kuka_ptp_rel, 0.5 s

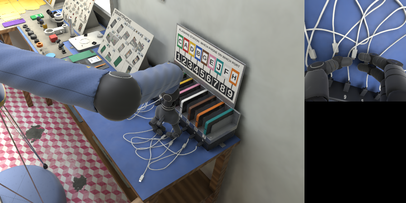R joints 95 63 -119 97 -62 2 13, 704 -517 6, 1 7 -100, -35 93 6, 13, tips 0 -19 159, 15 17 160, -15 17 160. Torso joints 710. Base. Camera 107 -1206 1001, 45 60 -66, 81 -59 1

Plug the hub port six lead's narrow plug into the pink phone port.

PTP_REL {A1 0.32, A2 0.50, A3 -0.52, A4 0.67, A5 0.00, A6 -0.31, A7 -5.86}
GRIP(14.5)
